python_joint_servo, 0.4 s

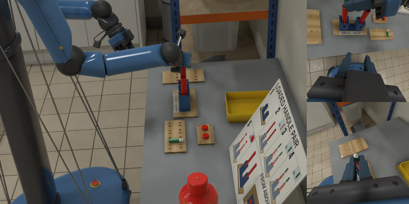R joints -14 8 82 50 -69 107, 509 53 163, 17 78 -60, 98 -22 0, 13. L joints -32 -29 127 0 -63 19, 340 55 179, 49 -30 -82, -27 -94 19, 36. Torso joints 785. Base. Camera 509 -1600 1075, -6 84 -54, 100 2 -8
right.servo_j([-0.239, 0.132, 1.439, 0.872, -1.211, 1.865])
right.gripper.move(0.013)
left.servo_j([-0.551, -0.505, 2.218, 0.005, -1.100, 0.329])
left.gripper.move(0.036)
torso.move(0.785)
base.move(0.000, 0.000, 0.000)

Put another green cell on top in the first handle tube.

right.servo_j([-0.237, 0.130, 1.444, 0.872, -1.214, 1.866])
right.gripper.move(0.028)
